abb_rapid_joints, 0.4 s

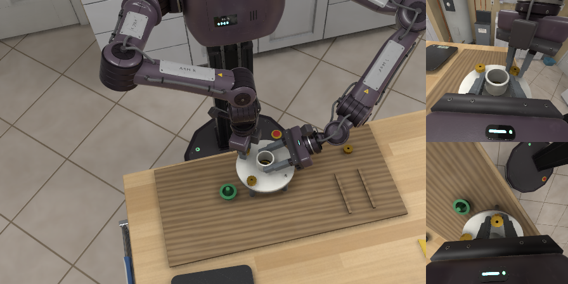R joints 104 20 -111 107 -70 7 117, 420 -43 104, 0 1 -100, -86 52 0, 27. L joints 81 50 -116 100 0 32 -119, 469 5 113, 1 -94 -34, -100 -1 0, 49. Torso joints 832. Base. Camera 1159 -160 1366, -53 2 -85, 17 98 -8
T_ROB_R: MoveAbsJ [104.0,20.2,-111.3,107.0,-70.1,7.5,116.9], vmax, fine, tool0;
T_ROB_R: g_MoveTo 26.8;
T_ROB_L: MoveAbsJ [80.9,49.6,-116.1,100.2,-0.5,32.3,-118.6], vmax, fine, tool0;
T_ROB_L: g_MoveTo 49.5;
Set_torso [832.5];
Set_base [0.0,0.0,0.0];

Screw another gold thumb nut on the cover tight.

T_ROB_R: MoveAbsJ [105.3,19.7,-112.9,107.1,-68.7,8.6,140.5], vmax, fine, tool0;
T_ROB_R: g_MoveTo 41.8;
T_ROB_L: MoveAbsJ [81.1,49.6,-116.2,100.1,-0.8,32.8,-118.6], vmax, fine, tool0;
T_ROB_L: g_MoveTo 39.5;
Set_base [0.1,-0.1,0.0];
